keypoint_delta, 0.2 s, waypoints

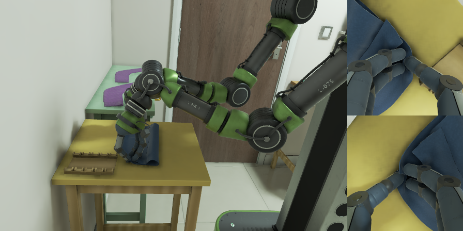R -115 447 859, -1 100 0, 86 0 -52, 1, tips 0 -11 145, 12 7 147, -12 7 147. L -101 447 660, 0 100 0, -79 0 -61, 0, tips 0 8 146, 12 -8 147, -12 -7 147. Base. Camera 465, 3 41 91, 100 -8 0

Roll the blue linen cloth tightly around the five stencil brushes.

R501502500505501496497500501t500504500i500495500m500495500 L501502501497500496504501502t500495500i500505500m500505500 B500500500
